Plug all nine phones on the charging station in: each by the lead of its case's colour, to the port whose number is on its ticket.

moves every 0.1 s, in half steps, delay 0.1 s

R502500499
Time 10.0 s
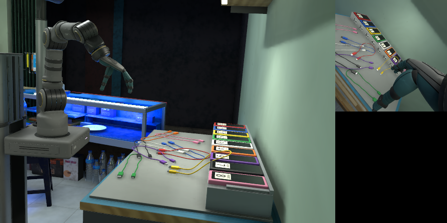C510 R457530519500600500600500495081t513490603i518589604m503590605e383487579

Rm500499500
Ri498500500m500484499
Ri496500500m500463488
Ri496500500m501453468
Ri497500500m502465463
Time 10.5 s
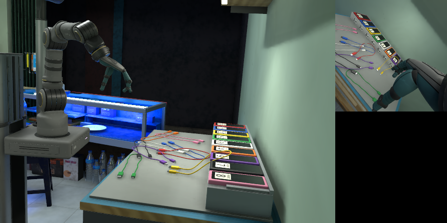C510 R458530519500600500600500495068t513490603i514589604m504552592e383487579

Rm501485474
hold
Rm500499494
hold
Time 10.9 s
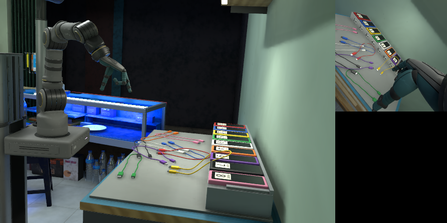C510 R458530519500600500600500495061t513489603i513589604m505537566e383487579

R500494500
R500480500e500482500
R500462500e500464500
R502446499e500450500
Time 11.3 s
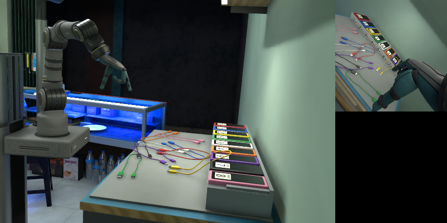C510 R457525519500600500600500495060t513489603i513589604m505536563e383485579

R502440499e502448499
R502442499e502450499
R502448499e500450500
R502460499e500450500
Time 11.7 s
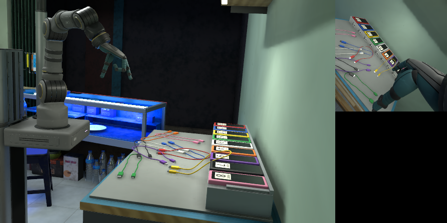C510 R457516519500600500600500495060t513489603i513589604m505536563e383476579

R502476499e500462500
hold
hold
hold
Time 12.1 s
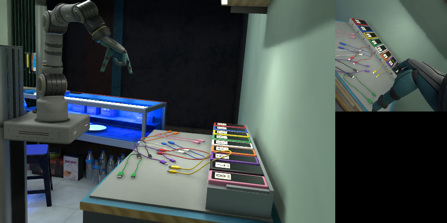C510 R458513519500600500600500495060t513489603i513589604m505536563e383471579

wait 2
B503500499
B513499494
B528498487
B543497480
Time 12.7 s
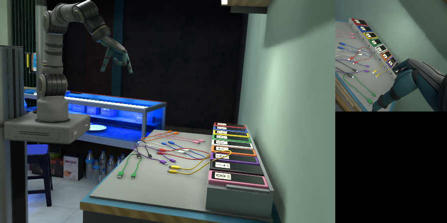C510 R459513518501600500600499494060t513489603i513589604m505536563e388471578

B554496476
B559495474
B558495474
B552496476
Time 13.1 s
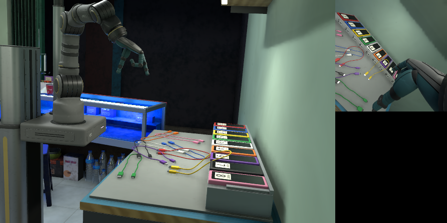C510 R478513508500600500599500487060t513489603i513589604m505536563e410471573

B541497481
B527498488
hold
hold
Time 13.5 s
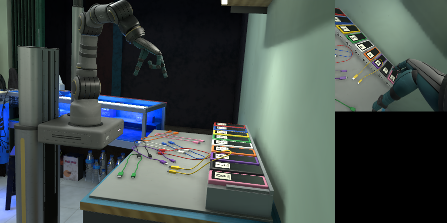C510 R489514501500600500598500482060t513489603i513589604m505536563e422471569

hold
hold
hold
hold
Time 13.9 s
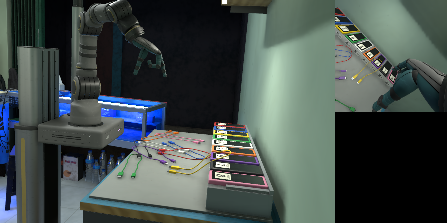C510 R488513501500600500598500482060t513489603i513589604m505536563e422471569

hold
hold
R504502500503504496500
R511508499509510491500
R519514498517520485500
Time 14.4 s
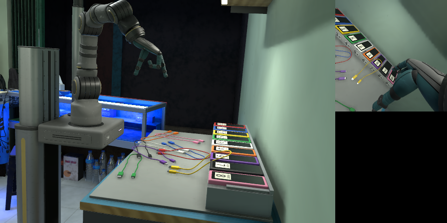C510 R489514501502600502598498480060t513489603i513589604m505536563e421471570

R526522494528532475500
R531530490538546469500
R532536483549562459500
R528542471560576454500
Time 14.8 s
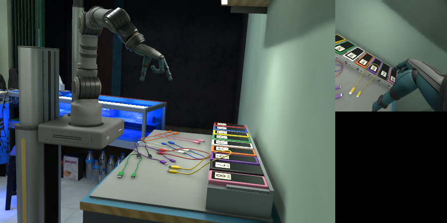C510 R494518500522595520589489455060t513489603i513589604m505536563e422471569

R518548458571592449500
R498560441582606448500
R472576427590622446500
R439598418595636448500
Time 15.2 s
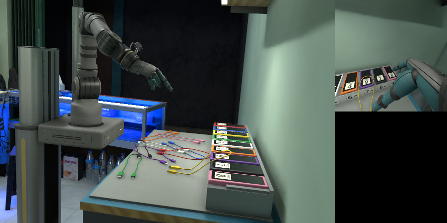C510 R496527491567568532542501409060t513489603i513589604m505536563e422471567

R408624422597648452500
R396648445592652465500e517502494
R426650484573634490500
R490630529546598518500
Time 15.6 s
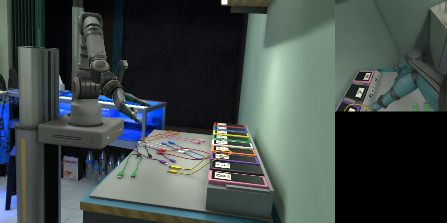C510 R482549480590541489467550420060t513489603i513589604m505536563e424472565

R546598564523560540500
R583562591506528550500
R588542611499514554500
R573530625496508553500
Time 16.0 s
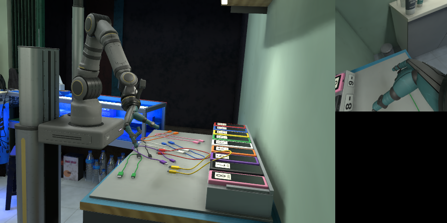C510 R491564493570564470434544439060t513489603i513589604m505536563e433473566

R556520631495506551500
R538512630494504547500
R522506625492504544500
R510500615492502539500
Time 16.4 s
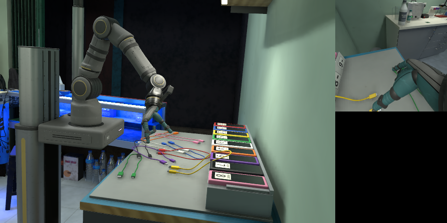C510 R498568516548580465422520440060t513489603i513589604m505536563e440475570

R502496601491502533500
R498494583493500528500
R494494563494500520500
R497496539495500513500
